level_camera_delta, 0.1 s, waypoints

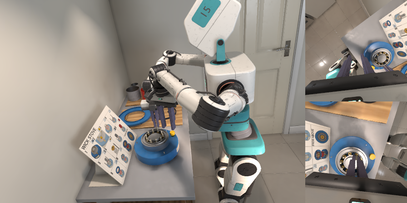R -97 674 1008, -1 100 0, 100 0 -8, 7. L -20 522 757, 1 100 1, -85 0 53, 37. Base. Camera 829, -8 45 89, 98 18 0

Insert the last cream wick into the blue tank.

R500532500500500500499 L500500501500499500500 B500500500
